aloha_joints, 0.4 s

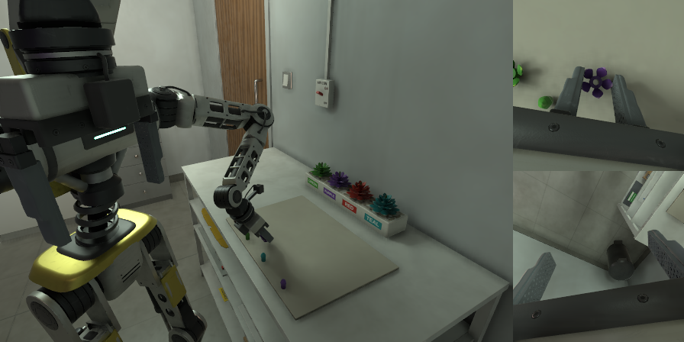R joints 145 48 -114 110 -51 97 -124, 349 -204 450, 0 0 -100, 0 100 0, 110. L joints 71 49 -123 126 -150 91 151, 316 280 45, 31 45 -84, 82 -57 0, 33. Torso joints 468. Base. Camera 583 -373 583, -37 83 -41, 92 38 -5
[1.244, 0.858, -2.152, 2.199, -2.611, 1.587, 2.634, 0.30, 2.528, 0.842, -1.982, 1.917, -0.891, 1.694, -2.155, 1.00, 0.468, 0.000, 0.000, 0.000]

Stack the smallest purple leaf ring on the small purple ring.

[1.431, 1.161, -2.192, 2.148, -2.591, 1.350, 2.309, 0.26, 2.528, 0.842, -1.982, 1.917, -0.891, 1.694, -2.156, 1.00, 0.468, 0.000, 0.000, 0.000]
